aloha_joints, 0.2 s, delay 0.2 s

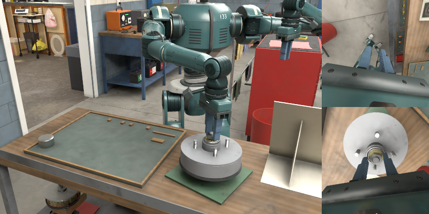R joints 86 13 -89 46 -94 87 -69, 619 -138 1019, 0 -1 -100, -98 -19 0, 37. L joints 89 72 -63 134 -71 109 98, 300 271 1169, 0 0 -100, 54 -84 0, 22. Torso joints 490. Base. Camera 1386 -431 1444, -91 16 -39, 17 99 0
[1.557, 1.254, -1.094, 2.331, -1.241, 1.904, 1.708, 0.20, 1.494, 0.233, -1.547, 0.799, -1.635, 1.525, -1.199, 0.34, 0.490, 0.000, 0.000, 0.000]

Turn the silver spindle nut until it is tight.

[1.557, 1.254, -1.094, 2.330, -1.241, 1.904, 1.708, 0.20, 1.498, 0.229, -1.557, 0.790, -1.624, 1.524, -2.065, 0.34, 0.490, 0.000, 0.000, 0.000]
